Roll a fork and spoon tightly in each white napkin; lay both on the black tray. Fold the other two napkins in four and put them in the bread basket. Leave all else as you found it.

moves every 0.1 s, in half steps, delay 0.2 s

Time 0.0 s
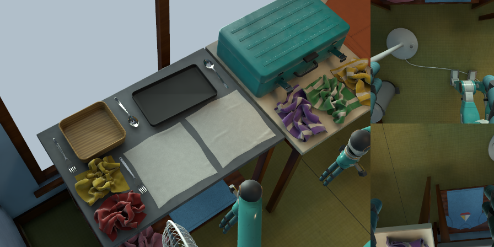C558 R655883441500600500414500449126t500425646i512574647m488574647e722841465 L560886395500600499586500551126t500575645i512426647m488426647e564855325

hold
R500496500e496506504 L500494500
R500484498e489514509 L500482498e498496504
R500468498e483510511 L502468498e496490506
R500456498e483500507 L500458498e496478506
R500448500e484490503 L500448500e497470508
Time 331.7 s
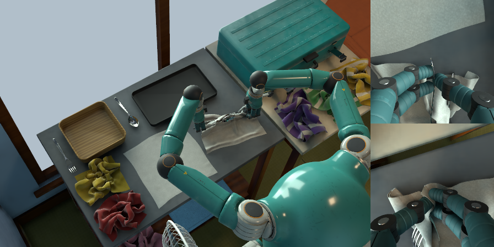C558 R583916524501600498536498407000t500493646i512504647m488503647e656859525 L526908502515599501477502597000t500509644i512494645m488496645e497856429

L490500499
L490500499
L490500497
L490500497
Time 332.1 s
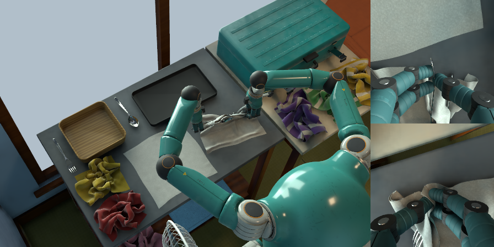C558 R583916524501600498536498407000t500493646i512504647m488503647e656859525 L524908501515599501477502597000t500509644i512494645m488496645e496855428

L490500497
L490498499
L488498499
L488498497
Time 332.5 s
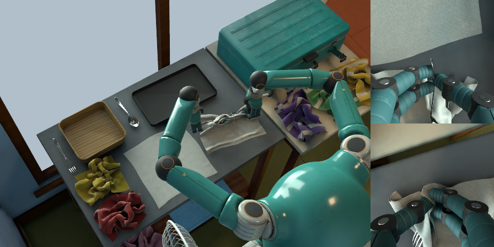C558 R582916524501600498536498407000t500493646i512504647m488503647e656859525 L522908501516599501477503597000t500509644i512494645m488496645e496855428

L486500497
L486500497
R500500500500500500500 L500500500500500500500
hold
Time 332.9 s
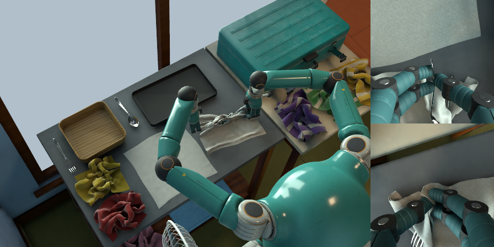C558 R582916524500600498536498407000t500493646i512504647m488503647e656859525 L521908500516599501478502597000t500509645i512495645m488496645e495855427

hold
hold
hold
hold
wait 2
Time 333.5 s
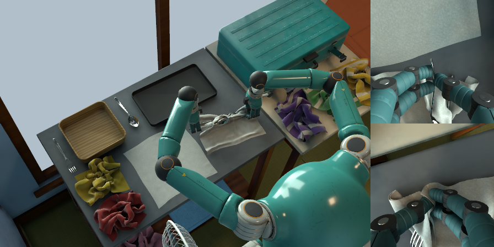C558 R582916524500600498536498407000t500493646i512504647m488503647e656859525 L521908500516599501478503597000t500509645i512495645m488496645e495855427

hold
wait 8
L496498500
L494498498t500475485m500522487
L492498497
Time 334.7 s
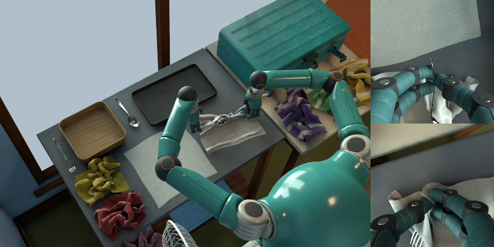C558 R582916524500600498536498407000t500493646i512504647m488503647e656859525 L521908500516599501478503597000t500509645i512495645m488496645e495855427

L490498497
L488498497
L488498495
L492498495
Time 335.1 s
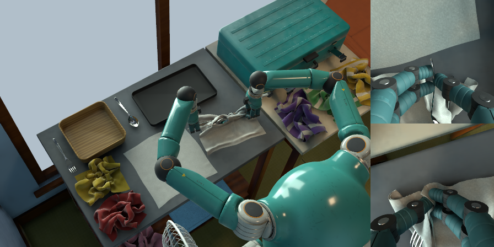C558 R582916524500600498536498407000t500493646i512504647m488503647e656859525 L520908500516599501478502597000t500509645i512495645m488496645e495855427

L492498497
L490498497
L488498497
hold
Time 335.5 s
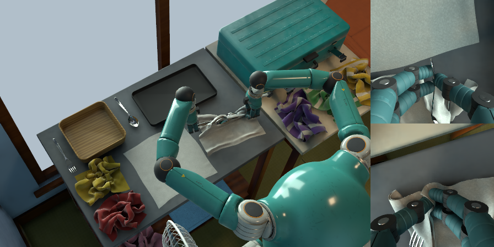C558 R582916524500600498537498407000t500493646i512504647m488503647e656859525 L519908500516599501478502597000t500509645i512495645m488497645e495855426

hold
hold
hold
hold
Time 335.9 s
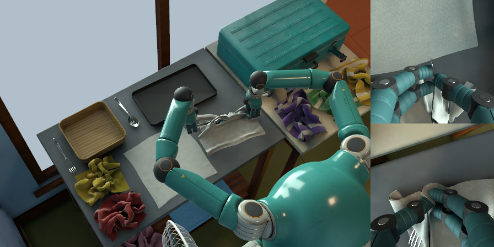C558 R582916524500600498536498407000t500493646i512504647m488503647e656859525 L518908499516599501478502597000t500509645i512495645m488496645e494855425

hold
Rt500526484
Rt500520488i500486492m500484491
Rt500503496i500501497m500501497 Lt500474485m500521488
Rt500488499i500514499m500515499
Rt500485500i500517500m500519499
Rt500483501i500518501m500520500
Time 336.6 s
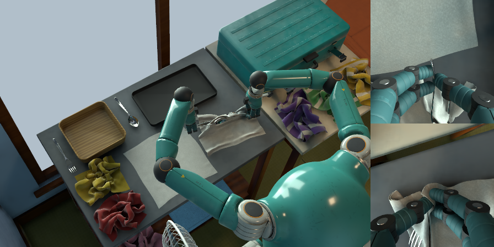C558 R582916524500600498536498407000t500492644i512505646m488504646e656859525 L518908499516599501478503597000t500509645i512495645m488496645e494855425

Rt500492501i500509501m500510501
Rm500503501
Rt500499500m500501500
Rt500506499i500495499m500496499
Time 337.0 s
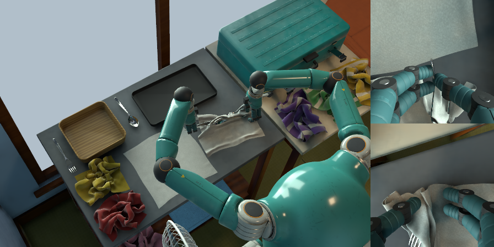C558 R582916524500600498536498407028t500477645i512522646m488522646e656859525 L518908499516599501478503597000t500509645i512495645m488496645e494855425

Rt500512496i500490497m500491497
Rt500514496i500489497m500490497
Rt500496501i500503501m500502501
hold
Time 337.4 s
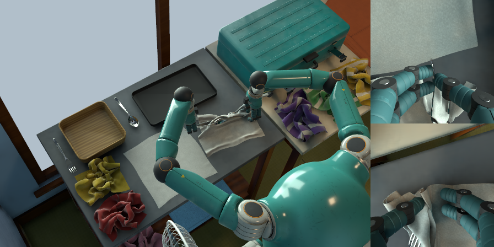C558 R582916524500600498536498407015t500484643i512516645m488517645e656859525 L518908499516599501478502597000t500509645i512495645m488496645e494855425

Rt500490503
Rm500503501
hold
hold
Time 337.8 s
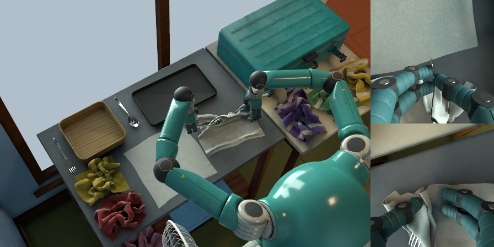C558 R582916524500600498536498407025t500478645i512520646m488521646e656859525 L518908499516599501478502597000t500509645i512495645m488496645e494855425

hold
R500484500
R500466500
R498454500500502500500
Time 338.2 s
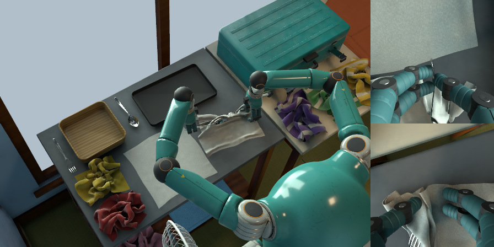C558 R582916524500600497536498407026t500478645i512521647m488521647e656859525 L518908499516599501478502597000t500509645i512495645m488496645e494855425

R492450495500504500500
R479450488498506502500
R465452481498508504500
R456464478498508504500
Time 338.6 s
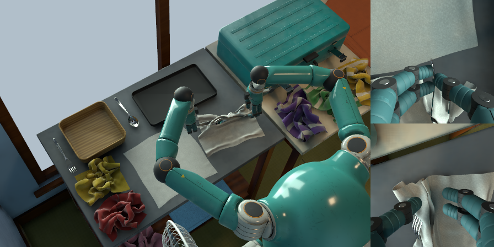C558 R581906523500600497534498406026t500478645i512521647m488521647e655856525 L518908499516599501478502597000t500509645i512495645m488496645e494855425

R452474476500506502500
R450482476500504502500
R448486478500502504500
R445490482500502504500
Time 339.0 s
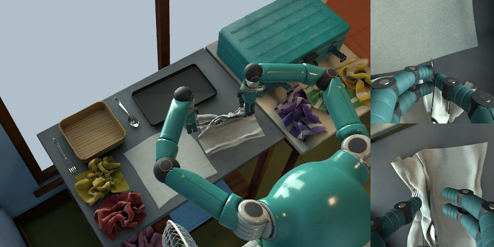C558 R571899519497600496530497405026t500478645i512521647m488521647e647853524 L518908499516599501478503597000t500509645i512495645m488496645e494855425

R443492482500502504500e451490486
R453496484
R465498489500502502500
R482500495
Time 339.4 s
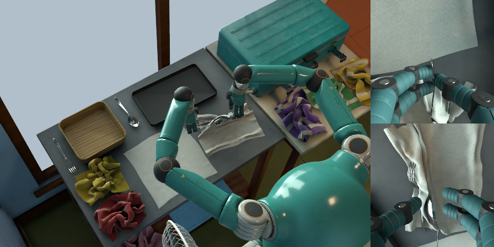C558 R559897515495600496528498404026t500478645i512521647m488521647e636851521 L518908499516599501478503597000t500509645i512495645m488496645e494855425

Lt500474484m500520488
hold
R500500500
hold
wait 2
